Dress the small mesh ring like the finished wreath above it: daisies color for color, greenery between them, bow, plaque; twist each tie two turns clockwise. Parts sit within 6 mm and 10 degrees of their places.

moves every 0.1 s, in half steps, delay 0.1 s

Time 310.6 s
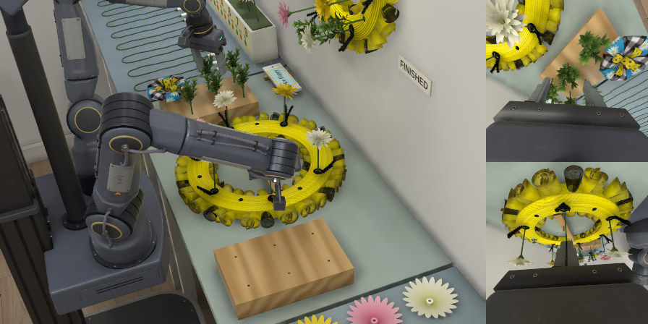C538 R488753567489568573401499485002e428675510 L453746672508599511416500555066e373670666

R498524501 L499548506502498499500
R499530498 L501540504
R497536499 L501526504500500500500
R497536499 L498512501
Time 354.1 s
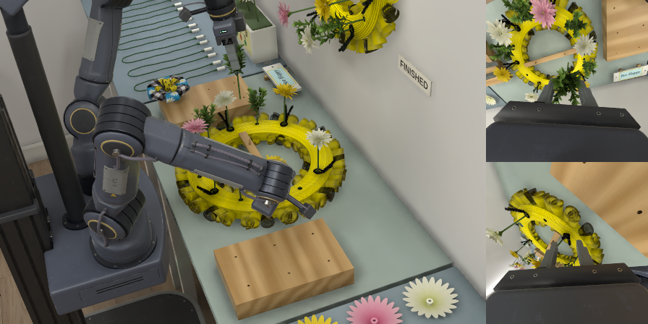C538 R490762553498574567443554438037e426675508 L475715623513599500502500600044e402675662

L551526409500474500500
L551530411499476498500
L550534414499478498500
L551538416499478498500e564542424
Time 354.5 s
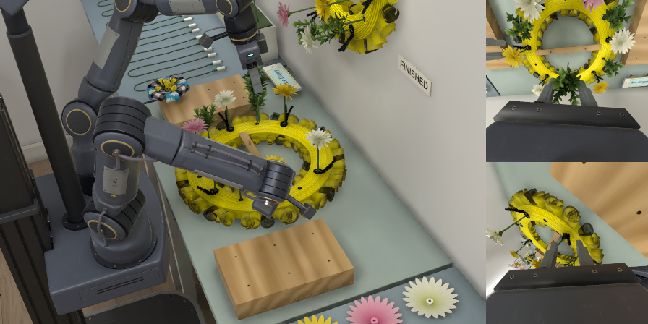C538 R490762553498574567443554438037e426675508 L487721603513599502483500599044e417680647

L551544419501480497500e562550421
L550548421501482497500e554554416
L546548426499484498500
L540546435499488498500
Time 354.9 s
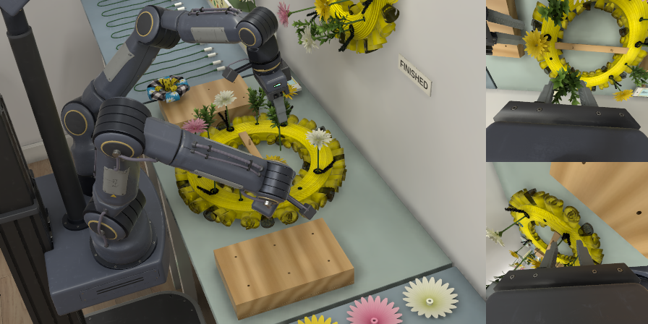C538 R490762553498574567443554438037e426675508 L498731585513599505468499595044e431690629

L530538455499492498500
L519526472
L508512487
L501504497500500500500
